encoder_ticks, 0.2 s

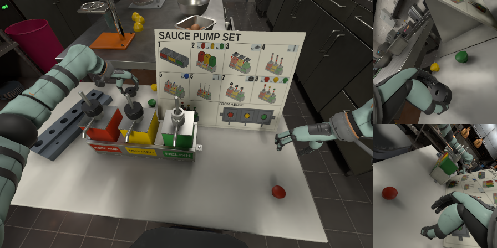R joints 33 86 -22 122 127 -69 -20, 417 -261 80, -1 0 -100, 26 97 0, 44, tips 12 11 105, 18 67 106, 3 67 106. L joints 67 54 -38 58 111 -76 -18, 673 309 41, 0 0 -100, -69 72 0, 40, tips 13 -13 104, 20 -65 106, 5 -65 105. Torso joints 173. Base. Head 6 41. Camera 189 8 479, 59 7 -80, 10 -100 -2
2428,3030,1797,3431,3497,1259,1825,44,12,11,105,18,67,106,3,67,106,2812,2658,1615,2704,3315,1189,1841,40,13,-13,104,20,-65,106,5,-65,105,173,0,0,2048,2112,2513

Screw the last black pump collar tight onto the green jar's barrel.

2427,3030,1797,3431,3497,1259,1825,44,12,11,105,18,67,106,3,67,106,2814,2699,1614,2809,3337,1153,1909,25,14,-23,103,20,-60,105,5,-60,104,173,0,0,2048,2113,2514
